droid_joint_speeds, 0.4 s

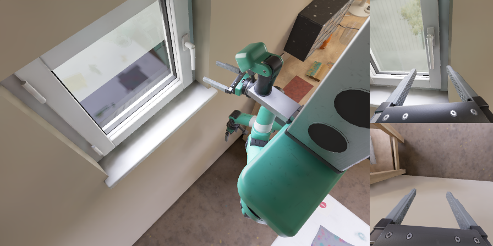R joints -4 31 24 0 -55 4, 357 -175 982, 0 0 -100, 0 100 0, 80. L joints -57 52 115 112 90 13, 427 -43 1667, 98 20 -9, 20 -98 1, 80. Torso joints 634. Camera 36 410 2401, 37 -27 -89, -69 -72 -6

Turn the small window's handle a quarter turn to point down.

done
